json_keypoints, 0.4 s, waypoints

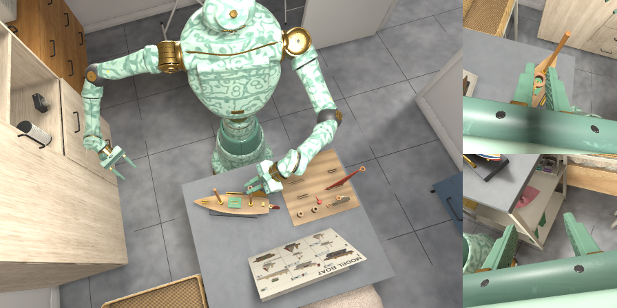R 354 -534 192, 55 56 -62, 71 -70 0, 62. L 535 19 398, 19 -76 -63, -97 -24 1, 16. Base. Camera 803 7 1414, -37 -4 -93, 7 100 -7
{"right": {"points": [287.3, -601.0, 266.4, 324.6, -505.0, 192.4, 383.0, -562.8, 192.5]}, "left": {"points": [512.8, 109.8, 473.1, 517.7, 14.6, 398.0, 552.4, 23.3, 397.7]}, "base": [0.0, 0.0, 0.000]}

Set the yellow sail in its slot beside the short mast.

{"right": {"points": [287.2, -600.8, 266.5, 324.6, -504.9, 192.4, 383.0, -562.8, 192.6]}, "left": {"points": [513.3, 110.1, 466.3, 526.7, 17.5, 390.6, 546.1, 22.3, 390.6]}, "base": [0.0, -0.2, 0.000]}
